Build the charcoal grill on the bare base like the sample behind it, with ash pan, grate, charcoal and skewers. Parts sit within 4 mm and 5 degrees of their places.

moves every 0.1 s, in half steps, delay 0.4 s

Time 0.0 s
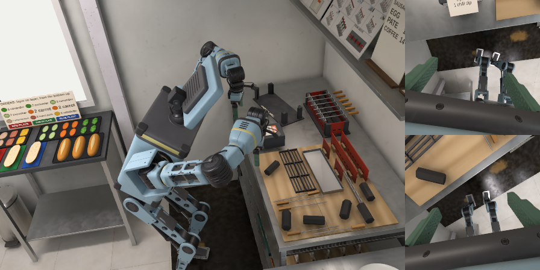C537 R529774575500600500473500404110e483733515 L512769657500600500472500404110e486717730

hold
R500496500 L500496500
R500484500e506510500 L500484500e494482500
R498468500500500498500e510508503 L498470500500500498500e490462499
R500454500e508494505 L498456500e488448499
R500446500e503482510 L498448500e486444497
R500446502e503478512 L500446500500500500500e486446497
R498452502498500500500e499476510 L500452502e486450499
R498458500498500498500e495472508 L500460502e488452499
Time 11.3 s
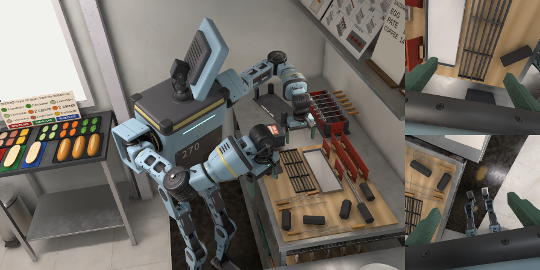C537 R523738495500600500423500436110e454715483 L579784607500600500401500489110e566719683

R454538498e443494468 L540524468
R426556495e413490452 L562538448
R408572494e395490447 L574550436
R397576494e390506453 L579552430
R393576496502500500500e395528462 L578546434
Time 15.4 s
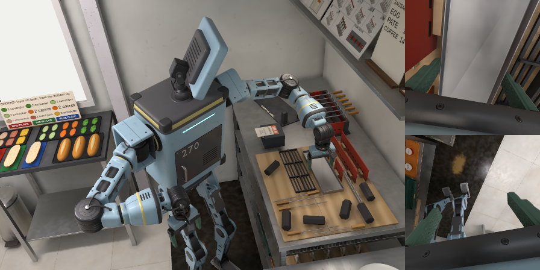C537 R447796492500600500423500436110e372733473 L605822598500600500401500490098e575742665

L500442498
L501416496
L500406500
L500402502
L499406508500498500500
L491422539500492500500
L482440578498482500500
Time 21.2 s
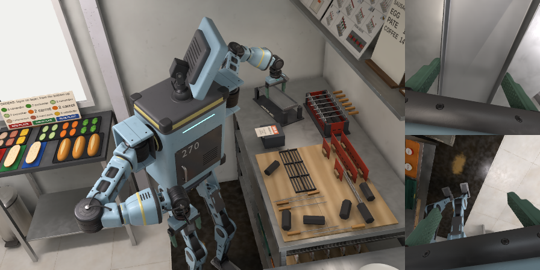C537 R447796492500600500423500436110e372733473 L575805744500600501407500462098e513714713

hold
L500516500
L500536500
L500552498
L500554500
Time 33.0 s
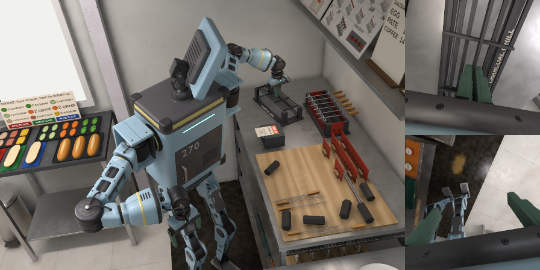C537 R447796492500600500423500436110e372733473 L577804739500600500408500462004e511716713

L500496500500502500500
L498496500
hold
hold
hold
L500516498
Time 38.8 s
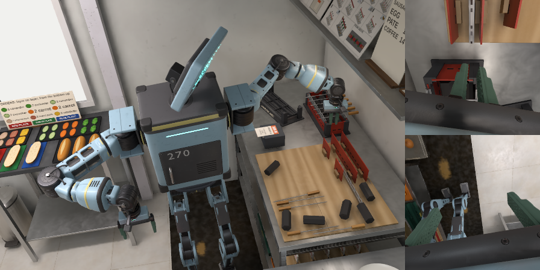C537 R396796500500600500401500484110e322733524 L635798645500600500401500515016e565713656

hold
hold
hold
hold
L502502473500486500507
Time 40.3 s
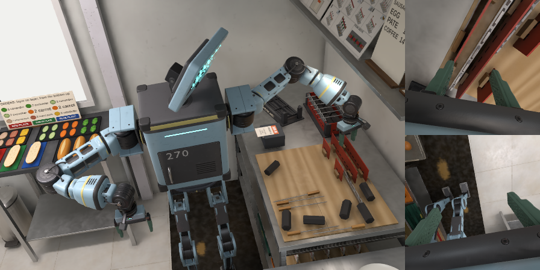C537 R395796501500600500401500486110e322733525 L639799605500600500415500448060e579709640

L513506378499430498512
L511504379499432498500
L511504388499436498505
L507504411499450498500
L506502439500464500500
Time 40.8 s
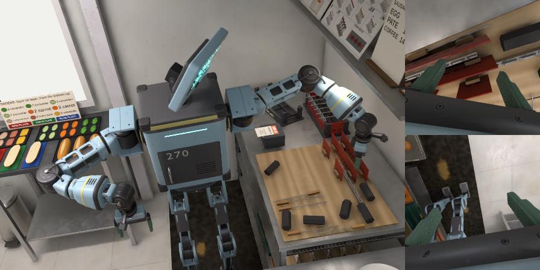C537 R395796501500600500401500486110e322733525 L642800571500600500464500407097e591712620

L502500469498482501500
hold
L500500500499500498500
L501500502
hold
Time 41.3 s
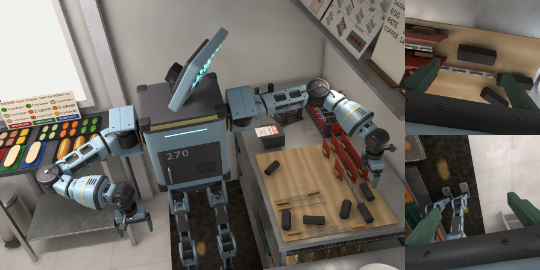C537 R395796501500600500401500486110e322733525 L643801551499600501503501400102e596719607

hold
L500500500
L500510500
L499530498500498500500
L497554497
L496572495500498500500
L496572495500498500500
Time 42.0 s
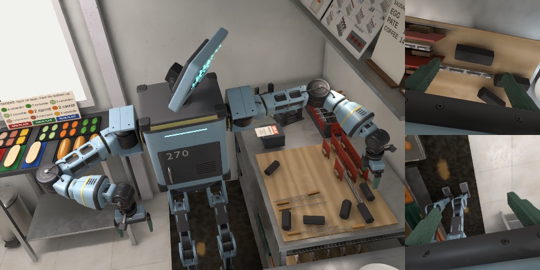C537 R395796501500600500401500486110e322733525 L644801551500600500504500400102e596720606

L499556498500498500500
L500532500
L500514500
hold
hold
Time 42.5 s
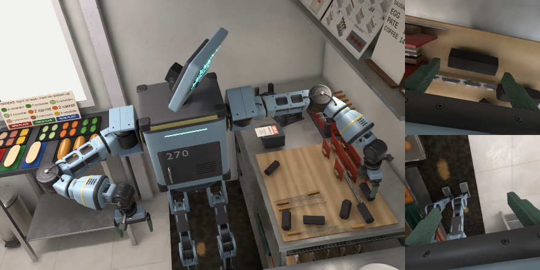C537 R395796501500600500401500486110e322733525 L643817550500600500505500400102e597725600

L500498500500500500474
hold
hold
L500500500
hold
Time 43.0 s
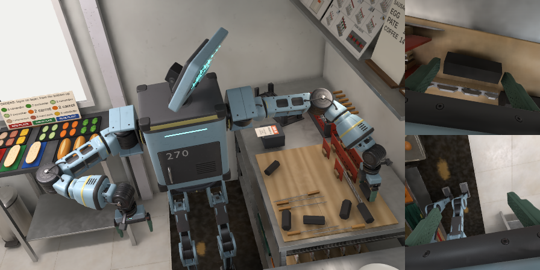C537 R395796501500600500401500486110e322733525 L643820550500600500506500400102e597726599

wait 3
L500480500
L500456500
L500436500
L498424501
L497420499e495486530
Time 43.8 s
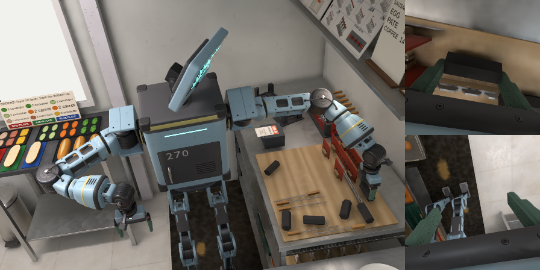C537 R395796501500600500401500486110e322733525 L643819550500600500506500400085e597725600

L499422498e495490526
L502438499
L501456502
L500478500
hold
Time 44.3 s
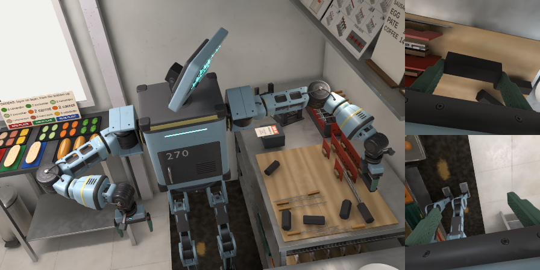C537 R395796501500600500401500486110e322733525 L643803550500600500506500400085e596721606

hold
hold
B498500503
B492499513
B484498527
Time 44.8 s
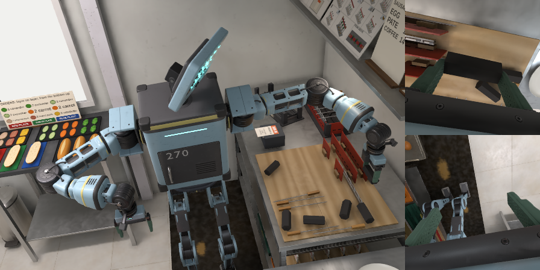C537 R395796501500600500401500486110e322733525 L643793550500600500506500400085e596719608

B476496541
L498498507 B468494553
B463493563
B459493570
B457492574
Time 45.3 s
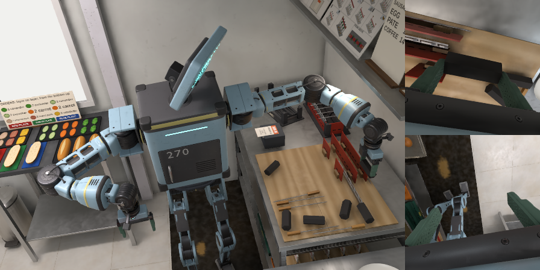C537 R398796502500600500402500481110e323733523 L643793564500600501511501401085e594719617

B456492574
B458492572
B461492567
B465493560
B471495550
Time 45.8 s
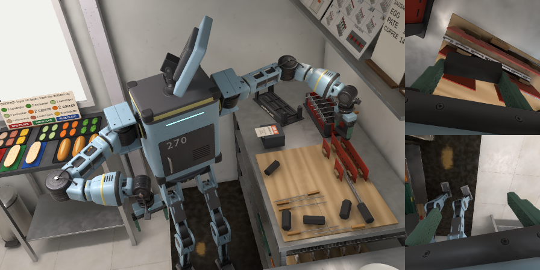C537 R412796512500600500410500457110e334733514 L634793632500600500535500406085e575719668

B478497537
B486498523
B494499510
hold
hold
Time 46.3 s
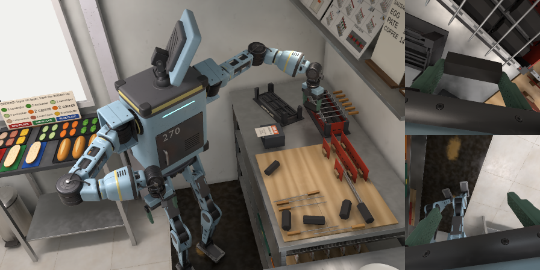C537 R422796523500600500421500438110e347733507 L612793690500600500555500417085e544719714

hold
hold
hold
hold
hold
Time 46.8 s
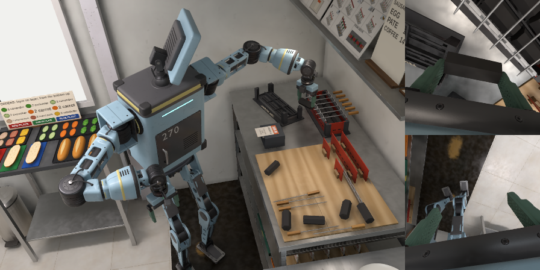C537 R424796524500600500423500436110e349733506 L608793696500600500557500418085e538719721

L488492520500504500500
L472486546500508500500
L455496575498510500500
L443514596498514500500
L435528608500516500500
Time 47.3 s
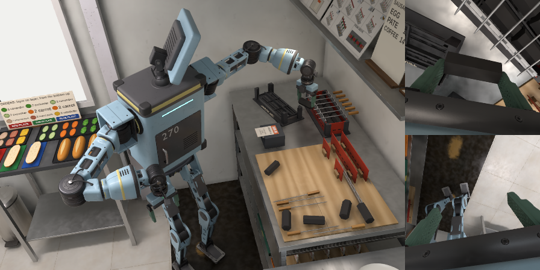C537 R423796524500600500423500436110e349733506 L608793697500600500557500418085e537719721

L432536610500518500500e441486538
L435540608500516502500
L440544599500514500500
L457544574500512500500
L474538544500508500500
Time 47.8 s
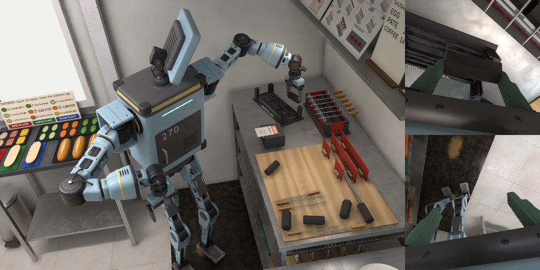C537 R423796524500600500423500436110e349733506 L593797723501600500545499411085e522711733

L489522516
L497508504
L500500500
hold
hold
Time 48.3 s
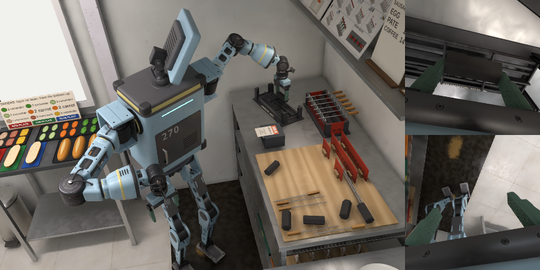C537 R423796524500600500423500436110e349733506 L583807740500600499537499407085e516713737

hold
hold
L502498498
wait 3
L493500505
L488504508
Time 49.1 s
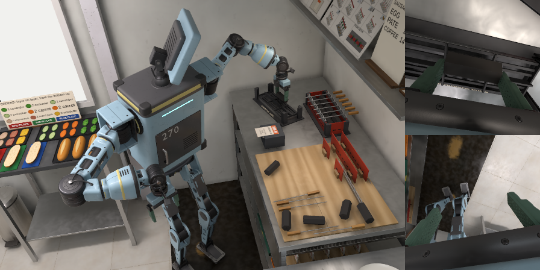C537 R423796524500600500423500436110e349733506 L583807739500600499537499407085e516713737

L493518507
L498534502
L500534500
L500522500
L500508500500498500500
L500502500
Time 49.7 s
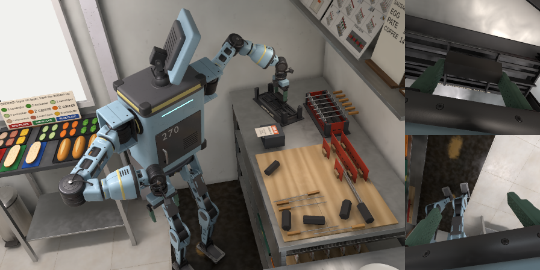C537 R423796524500600500423500436110e349733506 L582809741501600499537499407085e515713737

hold
hold
L500502500498500500510
L500502500498500500503
hold
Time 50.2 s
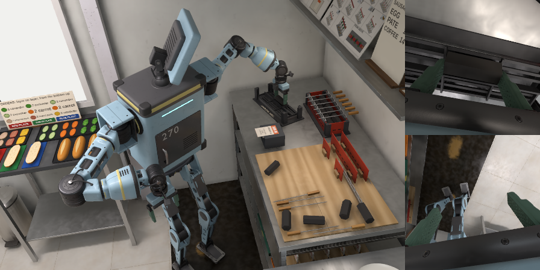C537 R423796524500600500423500436110e349733506 L582814741500600499538499407085e517715736

hold
hold
hold
hold
L500474500
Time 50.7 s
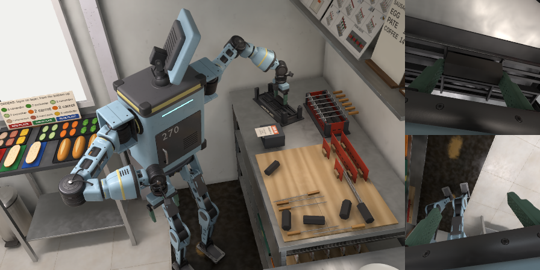C537 R423796524500600500423500436110e349733506 L582814741500600499538499407088e517716736

L499448494500502500500
L497434473500506500500
L493436444500512502503
L491458413500520502500
L491484387500528500500e503486496
L489500374500530500500e515498493
L487504374500530500500e524502488
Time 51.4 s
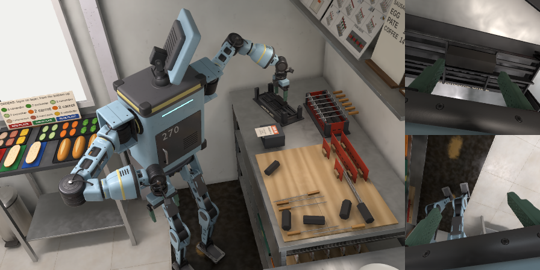C537 R423796524500600500423500436110e349733506 L581803737501600499535499406088e513709737

L487504376500530500500e531506485
L488502372500530500503
L485502374500528502500
L483504375500528502500
L479502375500530500500
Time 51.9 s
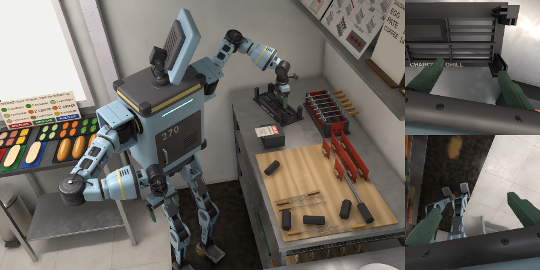C537 R423796524500600500423500436110e349733506 L578799710500600499513499401091e515707736

L477502376498530500500
L472502378498530500500
L470502377500528500504
L466502378500528500500
L462502380500528502503
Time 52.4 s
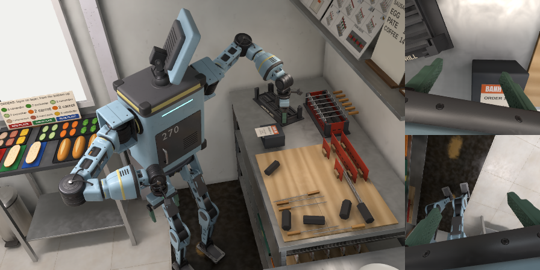C537 R423796524500600500423500436110e349733506 L573800673500600500483500402094e531713727

L455502383500530502500
L451502382500530500500
L449502384500528500500e550548407
L447504383500528500503
L450506390500528500500
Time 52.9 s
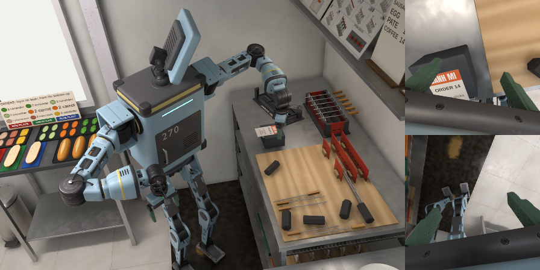C537 R423796524500600500423500436110e349733506 L563800640499600500457500410099e546726711

L454510401500524500500
L467522431498516500500
L482530462498510500500
L492522486
hold
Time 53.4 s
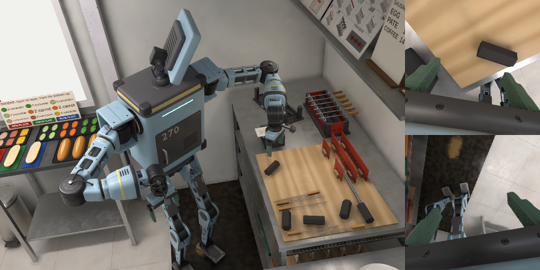C537 R423796524500600500423500436110e349733506 L551801613500600500437500423102e556737689

hold
L504530501
L506560499500498500500
L504570499
L502558498
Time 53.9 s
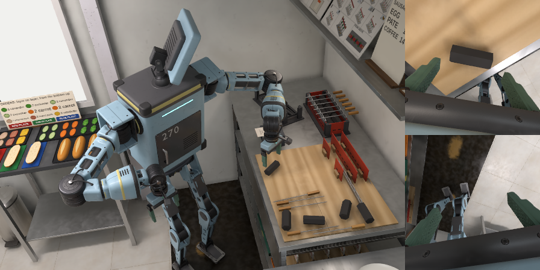C537 R423796524500600500423500436110e349733506 L546806602500600500430500428102e558742679

L500534500
hold
hold
L500500500500500500474
hold
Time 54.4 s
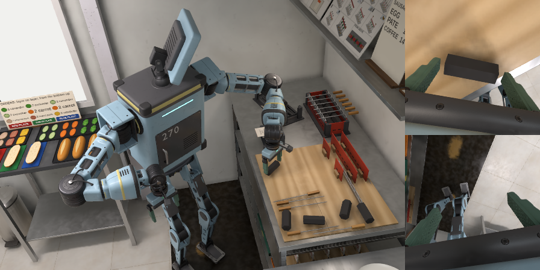C537 R423796524500600500423500436110e349733506 L547818602500600500431500428102e557747677

hold
hold
hold
hold
L500472500
